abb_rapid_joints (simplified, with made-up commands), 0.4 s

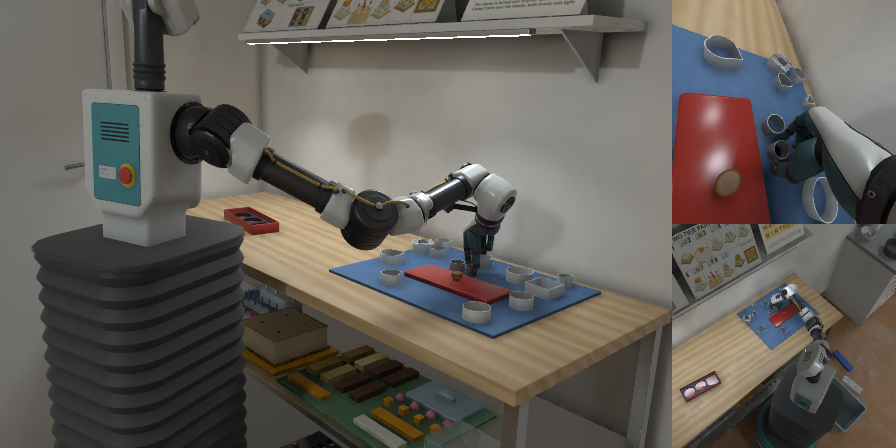R joints 33 53 66 74 -81 -51, 494 -552 34, 0 0 -100, 84 55 0, 22, tips 15 21 125, 15 73 125, 6 43 75, -10 40 66, -22 39 60. Torso joints 324. Base. Camera -915 -1019 500, 83 50 -25, 52 -85 1
MoveAbsJ [33.2,52.9,66.3,74.0,-81.2,-50.9], v10, fine, tool0;
g_MoveTo 22.4;
Set_thumb [14.9,20.9,124.6];
Set_index [15.2,73.3,125.1];
Set_middle [6.4,43.3,74.5];
Set_ring [-9.6,40.5,66.4];
Set_little [-21.5,39.2,59.7];
Set_torso [323.9];
Set_base [0.0,0.0,0.0];

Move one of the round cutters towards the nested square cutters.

MoveAbsJ [32.8,52.7,66.3,74.0,-80.7,-51.1], v10, fine, tool0;
g_MoveTo 12.6;
Set_thumb [14.9,26.9,124.6];
Set_index [15.2,67.3,125.1];
Set_middle [6.3,43.3,74.6];
Set_ring [-9.7,40.5,66.5];
Set_little [-21.4,39.2,59.6];
